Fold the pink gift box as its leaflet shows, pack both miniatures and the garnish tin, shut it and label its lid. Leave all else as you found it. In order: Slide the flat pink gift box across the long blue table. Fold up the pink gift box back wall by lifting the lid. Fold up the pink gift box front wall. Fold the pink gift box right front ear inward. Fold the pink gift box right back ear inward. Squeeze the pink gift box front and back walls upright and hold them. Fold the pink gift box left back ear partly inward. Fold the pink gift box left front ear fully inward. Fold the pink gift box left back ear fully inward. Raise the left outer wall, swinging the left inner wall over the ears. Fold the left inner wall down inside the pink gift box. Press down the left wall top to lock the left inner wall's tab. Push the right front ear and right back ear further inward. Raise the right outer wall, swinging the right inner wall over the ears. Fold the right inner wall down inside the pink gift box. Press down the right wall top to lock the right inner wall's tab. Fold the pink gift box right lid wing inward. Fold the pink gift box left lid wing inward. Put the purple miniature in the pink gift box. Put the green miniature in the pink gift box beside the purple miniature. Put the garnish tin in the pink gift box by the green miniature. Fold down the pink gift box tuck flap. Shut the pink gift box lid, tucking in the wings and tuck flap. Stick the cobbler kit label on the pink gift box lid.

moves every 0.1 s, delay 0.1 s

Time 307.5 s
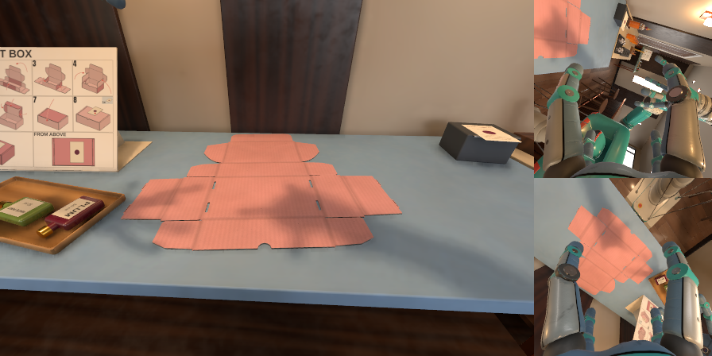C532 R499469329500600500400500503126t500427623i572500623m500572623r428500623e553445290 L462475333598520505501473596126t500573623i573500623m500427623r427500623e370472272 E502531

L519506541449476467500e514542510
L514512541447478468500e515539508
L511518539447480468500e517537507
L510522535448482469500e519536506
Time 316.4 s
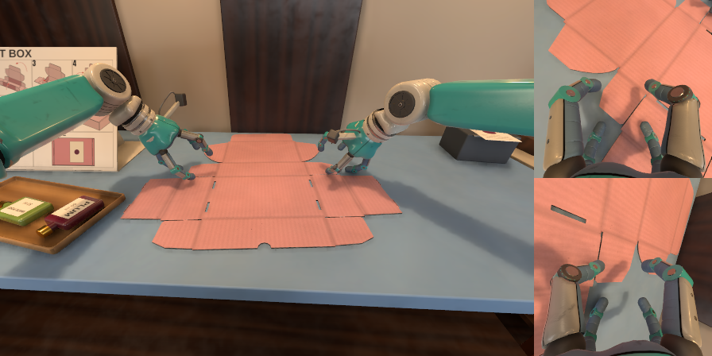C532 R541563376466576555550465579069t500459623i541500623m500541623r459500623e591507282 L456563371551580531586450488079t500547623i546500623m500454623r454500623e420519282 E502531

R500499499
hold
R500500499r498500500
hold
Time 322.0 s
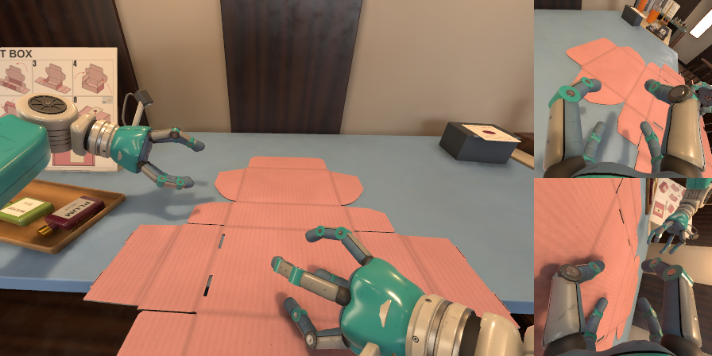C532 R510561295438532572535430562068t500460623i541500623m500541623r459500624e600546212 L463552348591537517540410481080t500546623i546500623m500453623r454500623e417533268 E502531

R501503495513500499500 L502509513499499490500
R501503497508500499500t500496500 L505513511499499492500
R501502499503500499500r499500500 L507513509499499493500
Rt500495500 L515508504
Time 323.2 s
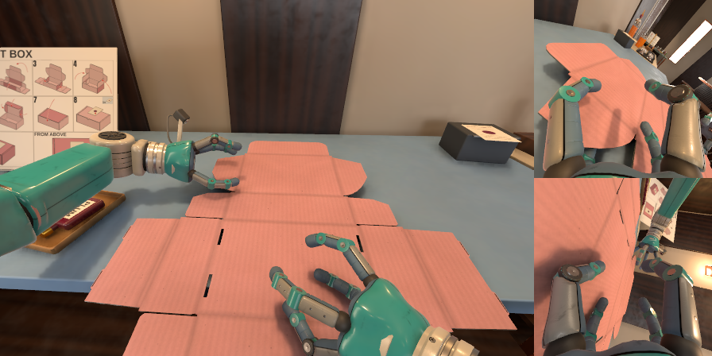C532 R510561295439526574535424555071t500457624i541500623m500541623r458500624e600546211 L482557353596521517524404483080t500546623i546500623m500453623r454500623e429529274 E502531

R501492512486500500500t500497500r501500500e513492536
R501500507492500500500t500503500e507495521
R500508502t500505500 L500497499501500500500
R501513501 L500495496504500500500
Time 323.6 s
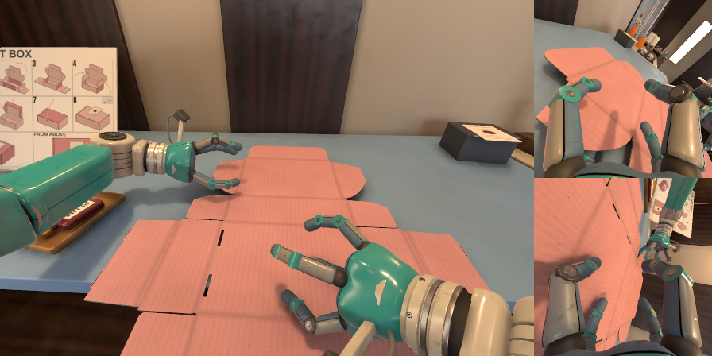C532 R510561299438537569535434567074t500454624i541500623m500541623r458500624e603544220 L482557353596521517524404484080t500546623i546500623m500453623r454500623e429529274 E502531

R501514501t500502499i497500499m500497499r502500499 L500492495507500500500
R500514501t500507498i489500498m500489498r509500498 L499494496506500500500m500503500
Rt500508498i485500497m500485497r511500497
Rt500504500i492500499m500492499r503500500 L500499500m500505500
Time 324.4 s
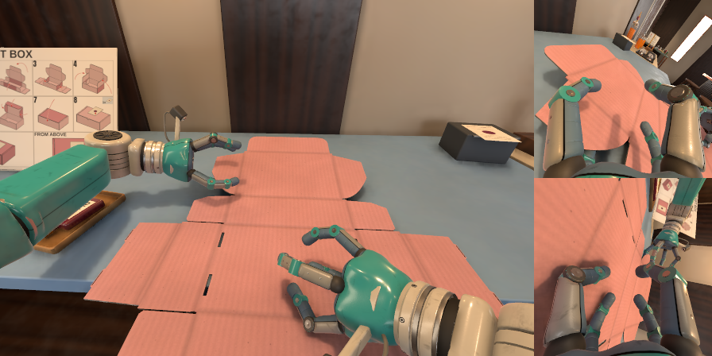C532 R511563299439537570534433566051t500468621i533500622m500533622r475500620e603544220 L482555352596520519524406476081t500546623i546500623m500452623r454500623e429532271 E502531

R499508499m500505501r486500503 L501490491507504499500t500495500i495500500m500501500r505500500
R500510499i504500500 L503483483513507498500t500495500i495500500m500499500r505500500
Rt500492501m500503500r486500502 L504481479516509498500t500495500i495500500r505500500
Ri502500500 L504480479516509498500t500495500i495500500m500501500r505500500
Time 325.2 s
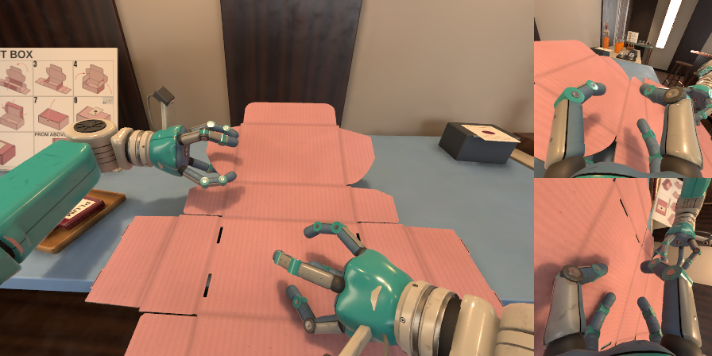C532 R511562299439537570534433565063t500463622i540500623m500540623r477500619e602544220 L484543337599511505512422439075t500535623i535500622m500447623r465500622e429539262 E502531

Ri501500500 L499491471516506503500t500477489i467500482m500546484r533500482
L499495472517504502500t500515505i521500507m500496502r479500507
L499499475518503501500i533500513m500480507r470500513
R499512504 L500502477518502500500t500523509i541500513m500478507r470500512
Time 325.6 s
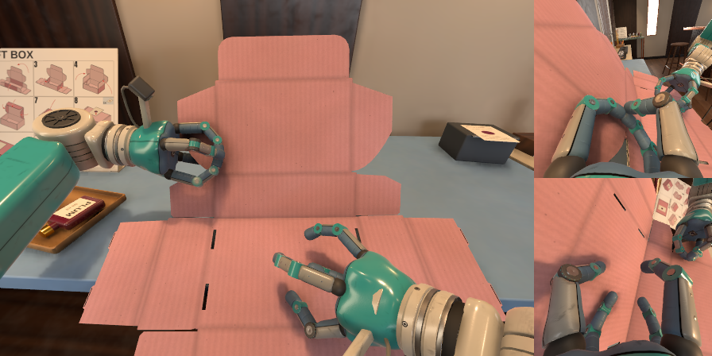C532 R511563299439538570534433566066t500461622i540500623m500540623r480500619e603544220 L483539325599515501510441420033t500521618i514500616m500475620r486500616e427544253 E502531

L500504479518501499500i521500504m500486503
L500506479518500499500i505500501
L500507480518500499500i496500500m500503500
L499508480518500499500m500507500
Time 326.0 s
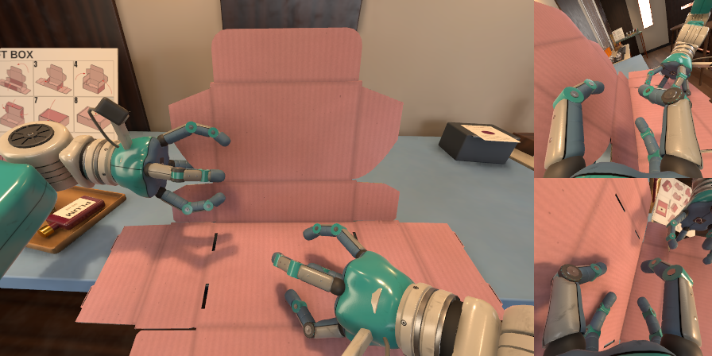C532 R510563299438538569534434567064t500463622i540500623m500540623r477500620e603544221 L483541315599513505509466406072t500537623i541500624m500451625r464500623e428548242 E502531

L499510481518500499500m500510499
L499512482518500499500m500512499
L498513483519500499500m500514498
L498513484519500499500m500514498
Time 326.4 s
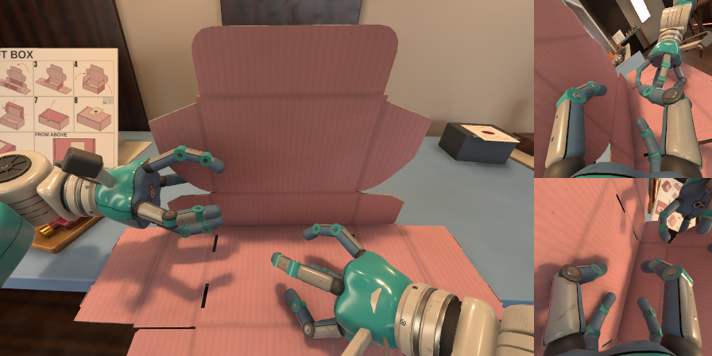C532 R510563299438537569535434567063t500464622i540500623m500540623r476500620e603544221 L483544308599510507508489401069t500537623i537500624m500454624r464500623e428550234 E502531

L498514485518500499500m500513498
L498516486518500499500m500512498
L498517486519500499500
L499516488517500500500
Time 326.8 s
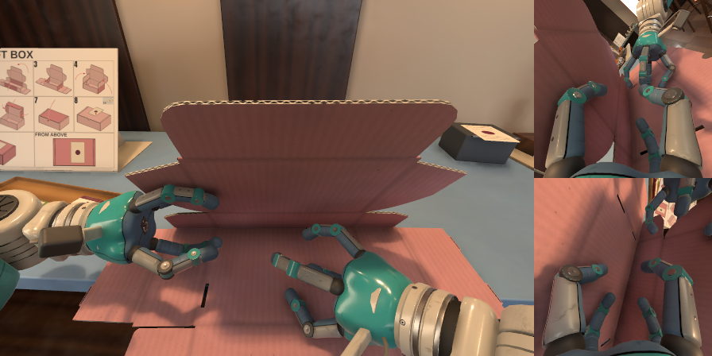C532 R510563299438537569535434567062t500464622i540500623m500540623r475500620e603544221 L482551300599505510508521403061t500537623i537500624m500462623r464500623e429552223 E502531

L499511493510500500500i500500499m500509498
L499503499i500500499m500510498
L499494506493500501500
L499487511485500501500
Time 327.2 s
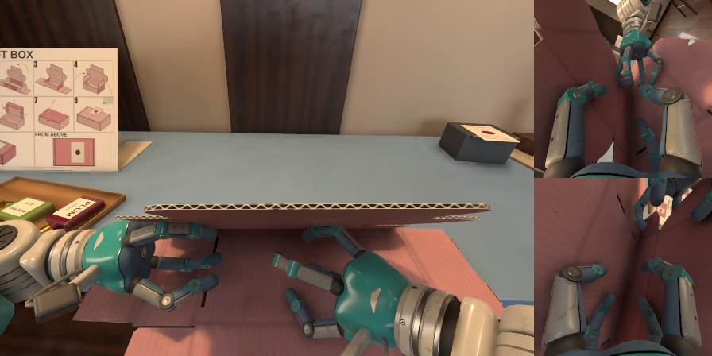C532 R510563299438537569535434567061t500465622i540500623m500539623r475500620e603544221 L482554298599503510509533406061t500537623i536500623m500462623r464500623e429552221 E502531

L500484514481500501500e500498516
L500484516481500501500e501498518
L501484517481500501500
L501485518481500501500m500508498
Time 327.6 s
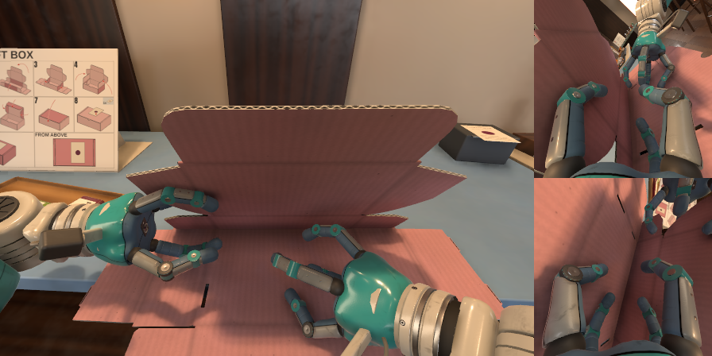C532 R510563299438537569535434567062t500465622i540500623m500540623r475500621e603544221 L482548303599507509508508401059t500537623i536500623m500464623r464500623e429551229 E502531

L501487519481500501500i501500501
L501488520481500501500m500506498
L501489520480500501500
L501490522481500502500m500505499
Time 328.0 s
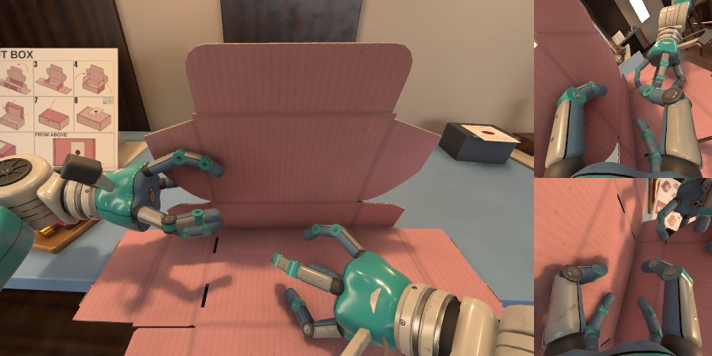C532 R510563299438537569535434567062t500465622i540500623m500540623r475500621e603544221 L483544310599510506508484402057t500537623i537500623m500466622r464500623e428550236 E502531

L501493530485502502500m500504500
L501497538488503502500m500503500
L500502539488503503500m500501500
L499505536488503503500m500497501
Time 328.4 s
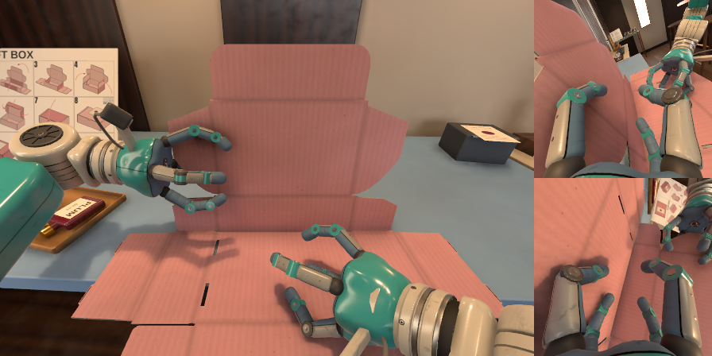C532 R510563299438537569535435567060t500466621i540500623m500540623r473500621e603544221 L483541324599514500506460408054t500537623i537500624m500469622r464500623e426543255 E502531

L498507530489503501500m500495501
L495508524489502501500m500495501
L491507518489501501500
L486505514489500501500
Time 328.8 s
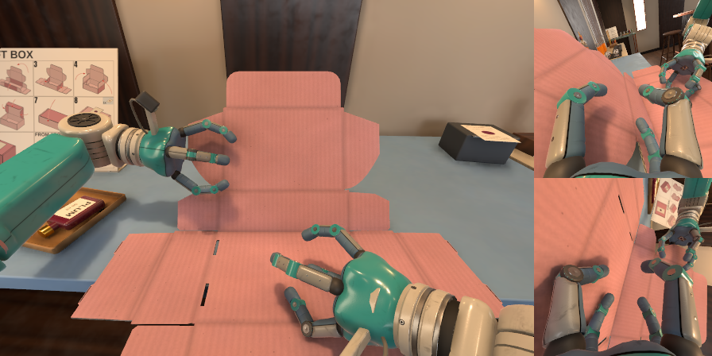C532 R510563299438537569535435567060t500466621i540500623m500540623r473500621e603544221 L482545335598516493503445416059t500537623i537500624m500465623r464500623e425534268 E502531

L477503510492500501500
L468501507496500501500
L458500505
L456500504
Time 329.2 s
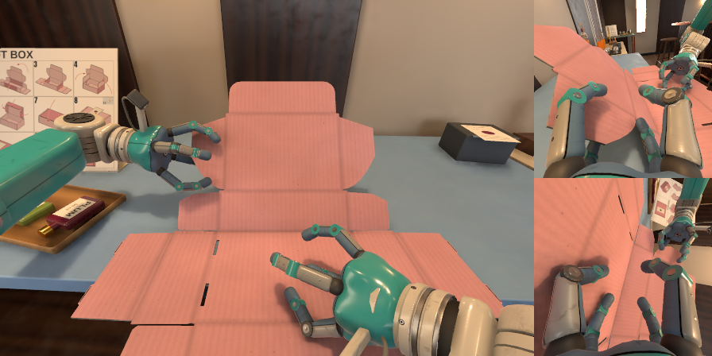C532 R510563299438537569535435567060t500466621i540500623m500540623r473500621e603544221 L470546338598516491504437422059t500537623i537500624m500464623r464500623e418530272 E502531

L471500503
hold
hold
hold
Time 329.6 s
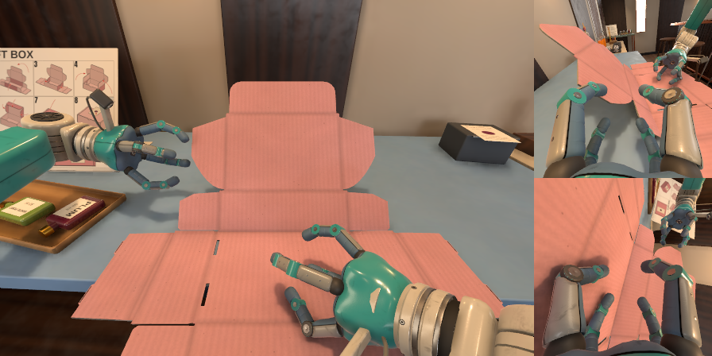C532 R510563299438537569535435567060t500466621i540500623m500540623r473500621e603544221 L460546339598516491504437422059t500537623i537500624m500464623r464500623e414529273 E502531

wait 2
L500501502
L500502503
L500501503
hold
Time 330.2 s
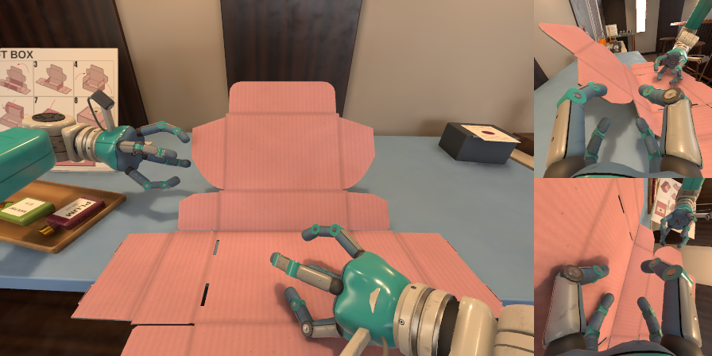C532 R510563299438537569535435567060t500466621i540500623m500540623r473500621e603544221 L460547340598516491504437422059t500537623i537500624m500464623r464500623e415528274 E502531

hold
hold
Re501499502
Re506496510
Re509493515
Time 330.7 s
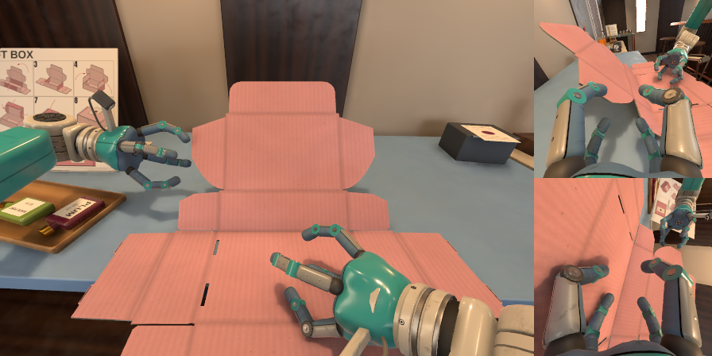C532 R510563299438537569535435567060t500466621i540500623m500540623r473500621e603544222 L460547340598516491504437422059t500537623i537500624m500464623r464500623e415528274 E502531

Re510492517
Re509491518
Re506493514
hold
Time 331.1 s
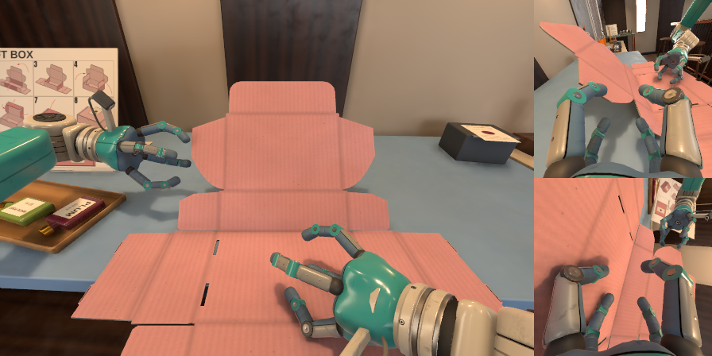C532 R510563299438537569535435567060t500466621i540500623m500540623r473500621e608540230 L460547340598516491504437422059t500537623i537500624m500464623r464500623e415528274 E502531

hold
hold
R503506503 L498498489498498506500t500494500i494500500m500505500r505500500
R503501503 L496497476497496513500
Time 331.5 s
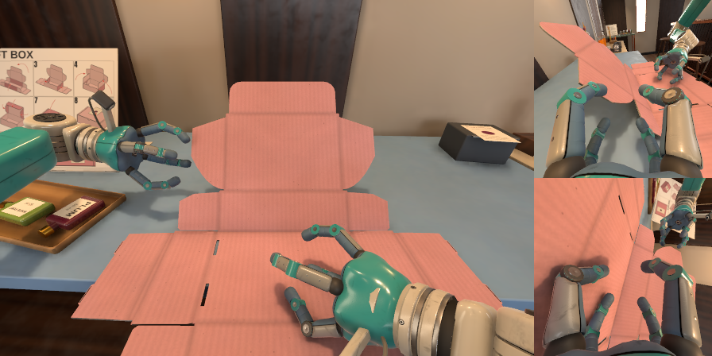C532 R510563299438537569535435567060t500467621i540500623m500540623r473500621e609538233 L460547340598516491504437422059t500537623i537500624m500464623r464500623e415528274 E502531

R503497503e501499502 L495496469497495516500t500494500m500505500
R502492502501501500500e502497504 L498495466497495519500t500494499i494500499m500505500r505500500
R501486501m500501500 L503496460497494523500t500495500i495500500m500505500r505500500e491518465
R502483493496501498500t500498500i501500500m500502500r495500500 L513500458497494525500t500497500
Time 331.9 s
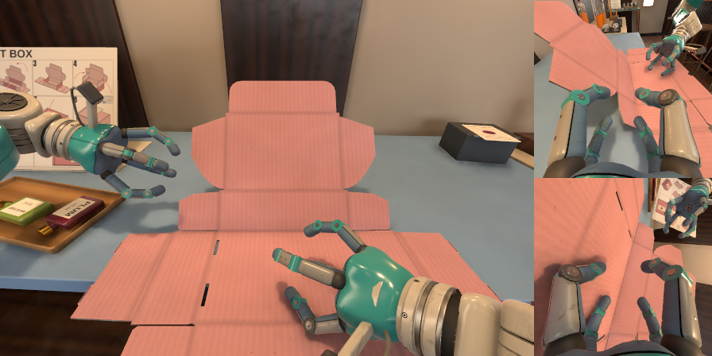C532 R511561299439538569535435567066t500460623i540500623m500540623r462500623e610537234 L459546325590543498528438427046t500529623i530500623m500470623r469500623e409540255 E502531

R506487477485503492500r497500500 L528506462498497525500t500494498i490500497m500509497r509500497
R510491466476504488500 L539512471499500524500t500499500i499500500m500501500r502500500
R511494462473504486500 L545515481500500522500t500501500
R510496461473504485500e488497524 L548516490500500518500i503500501
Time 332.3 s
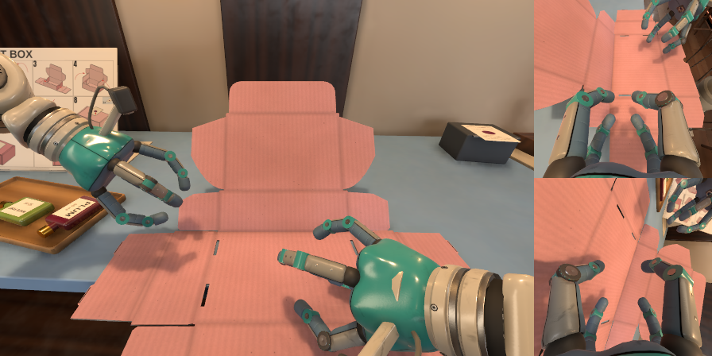C532 R514556289448561559531449580069t500459623i541500623m500541623r459500623e611533242 L471551311568573500552452429036t500525622i524500622m500475622r475500622e412543251 E502531

R508498462474503484500 L548517500500500514500
R503503465479501481500 L544520507500500510500
R496508468487496476500 L534523508500500507500
R491513470492492472500 L522525505500500505500
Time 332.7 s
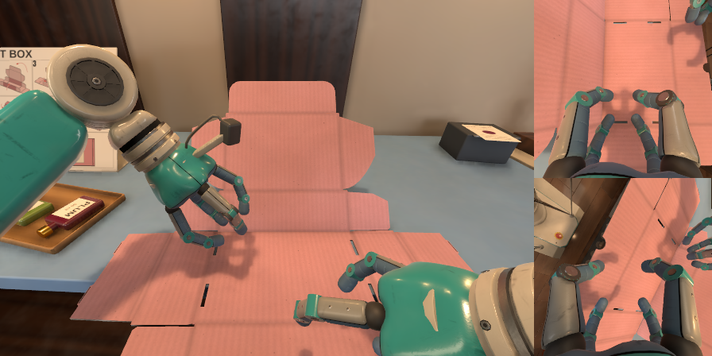C532 R517557274465586537525470592069t500459623i541500623m500541623r459500623e604534249 L488558311554584500559462429040t500527623i526500623m500473623r474500623e422541257 E502531

R488516471494490471500e445500530 L509526502
R490513476496492477500e455490533 L502521500
R495506489498496488500e477490521 L499511499
Lm500497502r495500502
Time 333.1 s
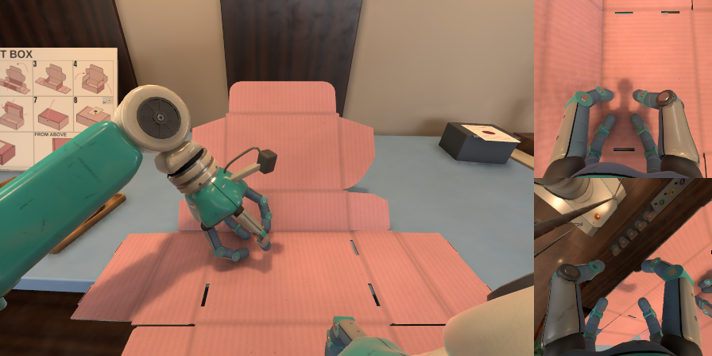C532 R513564262499596527500473596069t500459623i541500623m500541623r459500623e581533264 L494567313550586501561465429037t500527623i526500623m500477621r478500621e426541258 E502531

R501500500 Lm500495503r493500503
R500499500500500500500 Lm500494504r492500504
R500499501 Lm500493504r491500504
Rt500502501i500500501m500500501r501500501 Lm500492504r490500504
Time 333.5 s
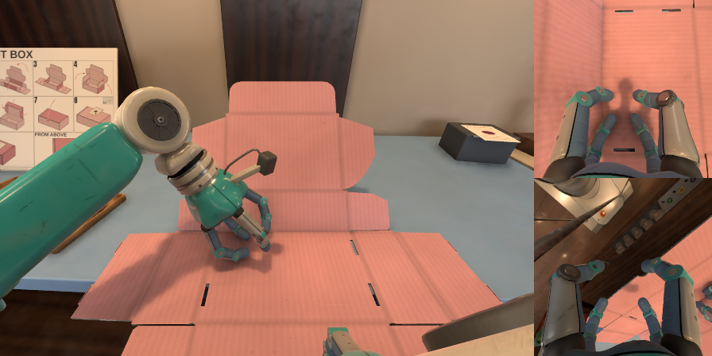C532 R513564261500597526500474597069t500459623i541500623m500541623r459500623e581533264 L494567313550587501561465429036t500527623i526500623m500477621r478500621e426541258 E502531

Rt500517504i496500504m500496504r504500504 Lr489500504
Rt500536502i486500507m500486507r514500507 Lm500491504r488500505
Rt500551493i480500507m500480507r520500507 Lm500490505r487500505
Rt500551483i479500504m500479504r520500504 Lm500489505r486500505
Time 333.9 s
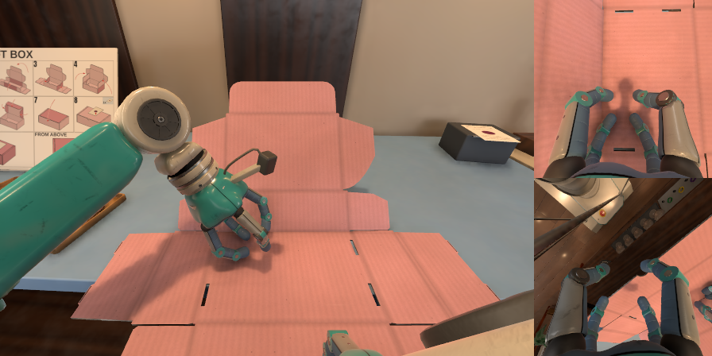C532 R513564262500597526500474597042t500481627i536500628m500537628r463500628e581533264 L494567313550587501561465429036t500527623i526500623m500477621r478500621e426541258 E502531

Rt500534484i487500501m500487501 Lm500488505r485500505
Ri495500500m500495500 Lm500487505r484500505
Rt500503498i496500499m500495499r501500500 Lm500486505r483500505
Rt500498502i494500494m500489494r505500495 Lm500485505r482500505
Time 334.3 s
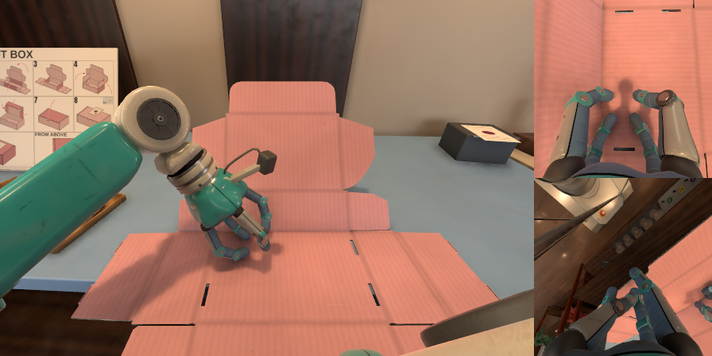C532 R513564262500597526500474597000t500519614i522500631m500525632r480500631e581533264 L494567313550587501561466429036t500527623i526500623m500477622r478500622e426541258 E502531

Rt500494504i493500481m500489481r505500482 Lm500484505r480500505
Rt500486507i498500467m500492466r504500467 Lm500483505r479500505
Rt500484508i505500467m500498464r496500466 Lm500482505r478500505
Rt500483508m500496473r493500479 L500510498r477500505
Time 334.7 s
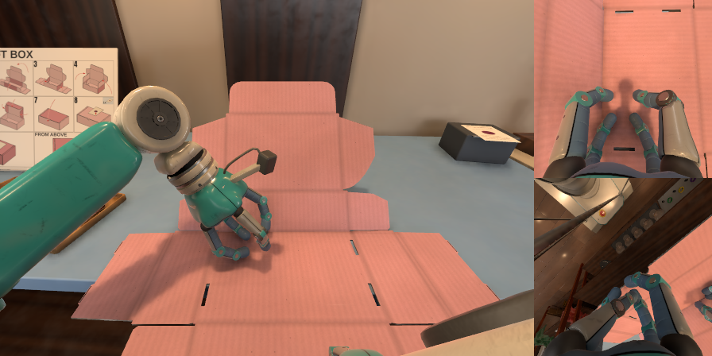C532 R513564262500597526500474597000t500517615i511500614m500523622r489500615e581533264 L494567313550587501561466429036t500527623i526500623m500477622r478500622e426541258 E502531

Rt500490504m500499485 Lm500481505r476500505
Rt500496501i503500496m500503497r496500498 Lm500480505r475500505
Ri502500498m500502497r498500497 Lm500479505r474500505
R500508500m500501497e502497504 Lm500478505r473500505
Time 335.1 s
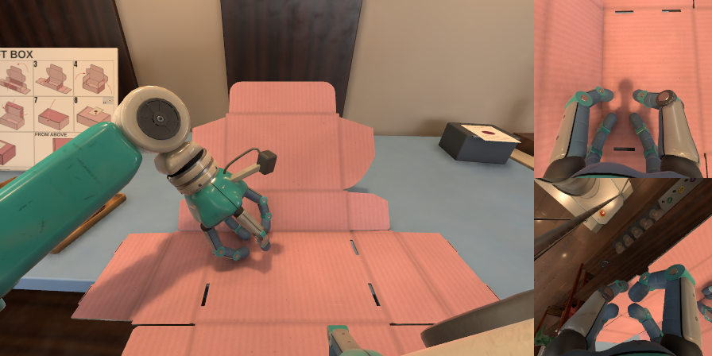C532 R513564262500597526500474597005t500501623i518500591m500519594r482500594e581533264 L494567313550587501561466429036t500527623i526500623m500477622r478500622e426541258 E502531

R499525501m500500497r499500498e505494506 Lm500477505r472500505
R499530509e507495504 Lm500476504r471500505
R499517523e507493506 Lr470500504
R500500526498500500500e505491509 Lm500475504r470500504
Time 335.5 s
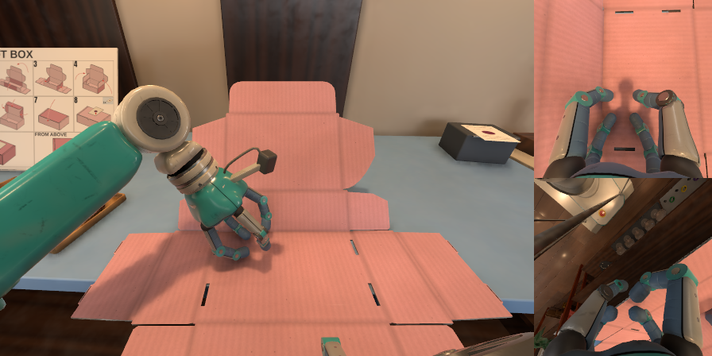C532 R513574264500597526500474597006t500500623i519500591m500519591r481500591e583531266 L494567313550587501561466429037t500527623i526500623m500477622r478500622e426541258 E502531

R500486515496500500500e502489511 Lm500475504r469500504
R500479504494500500500e499486515 Lm500474504r469500504
R500476503491500500500e499481519 L499511498r468500504
R500477507489500500500e501477521 Lm500474504r468500504
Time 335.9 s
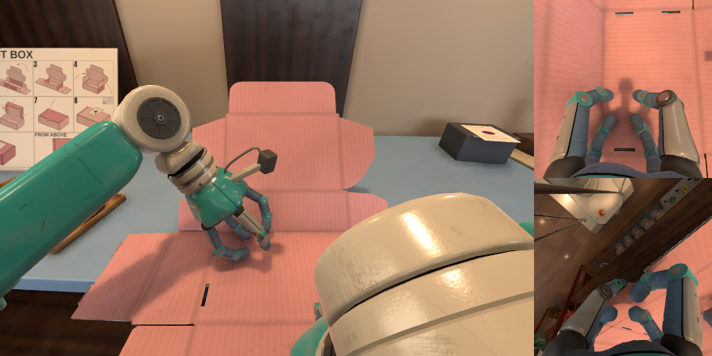C532 R513568269500598519500481598008t500498624i519500591m500519591r481500591e583525273 L494567313550587501561466429038t500527623i526500623m500475623r476500622e426541258 E502531

R499477511489500500500t500504498e501474521 Lr467500503
R500479514490500500500e502473520 Lm500474503r467500503
R500481517492500500500t500506497e503476517 Lr466500503
R500484520494500500500t500507497e502482512 Lr466500503
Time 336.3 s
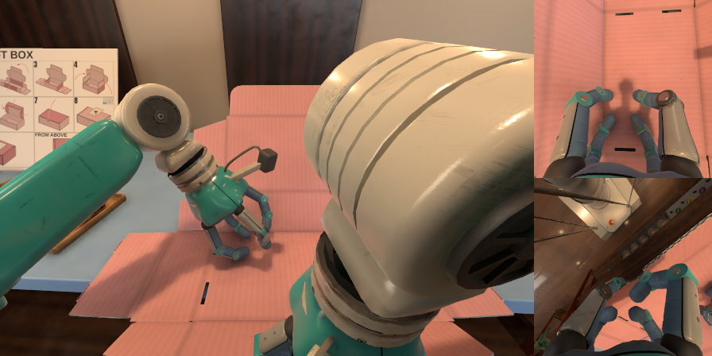C532 R513560273500600504500496600010t500496625i519500591m500519591r481500591e584514281 L494566313550586501561466428039t500527623i526500623m500474623r476500622e426541258 E502531

R499487522t500507496
R499490524t500508495 Lr466500503
R500494525t500509495
R500499525t500509495 Lm500475503
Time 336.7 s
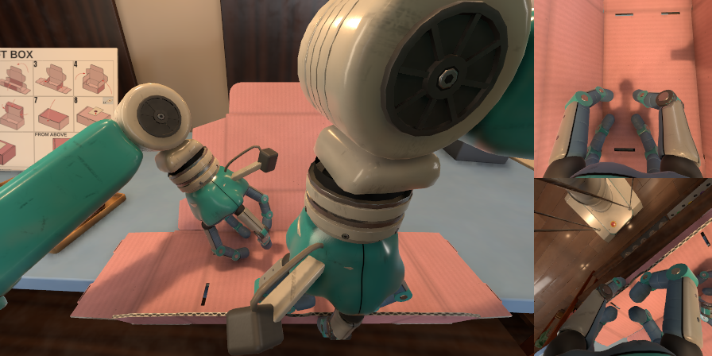C532 R512555281500600500499500600010t500496625i519500591m500519591r481500591e584510283 L494566313550586501561466429040t500527623i526500623m500473623r474500623e426541258 E502531

R500503525t500509495
R500507524t500509495
R501510522
R500509517
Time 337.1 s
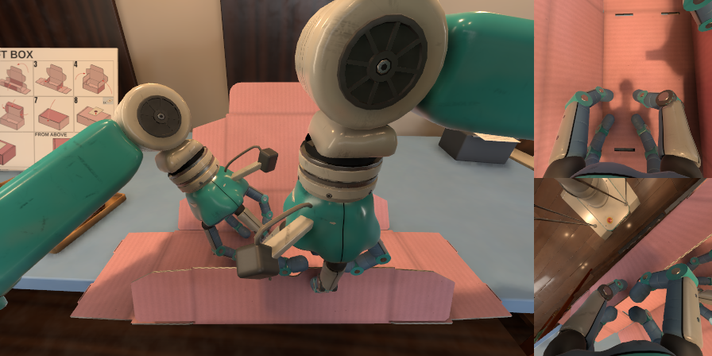C532 R512557291500600500500500600006t500500623i519500591m500519591r481500591e584508284 L494566313550586501561466429040t500527623i526500623m500473623r474500623e426541258 E502531

R500505510
R501499500t500506496
R501493489
R501490480t500504497
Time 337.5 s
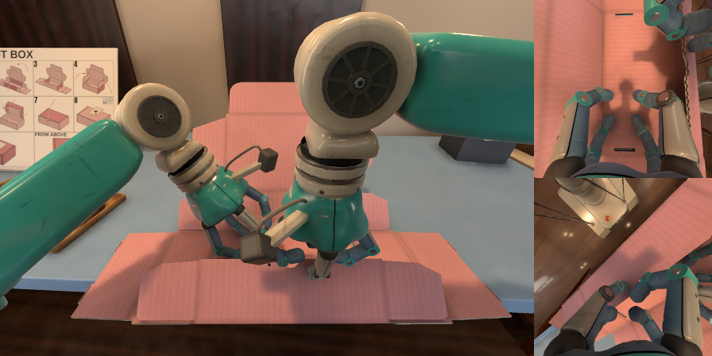C532 R512558293500600500499500600003t500503622i519500591m500519591r481500591e584508284 L494566313550586501561466429040t500527623i526500623m500473623r474500623e426541258 E502531

R501492475t500502499
R500498474t500501499
R500503473t500500499
R501503473500499502500t500499500
